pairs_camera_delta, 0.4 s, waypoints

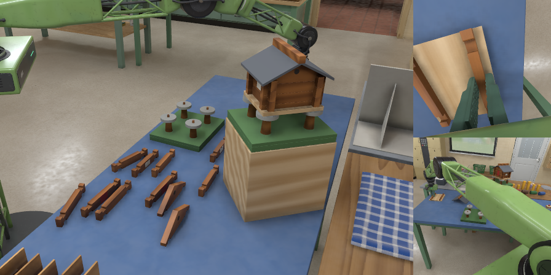R 364 -186 1709, -2 87 49, 30 -46 83, 13. Base. Camera 676, 2 -87 -49

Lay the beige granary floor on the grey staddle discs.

position x=-4 y=-19 z=-13 rotation rx=+0.0 ry=-0.4 rz=-0.2 grip=-13 | base forward=+0 left=+0 turn_left=+0.0
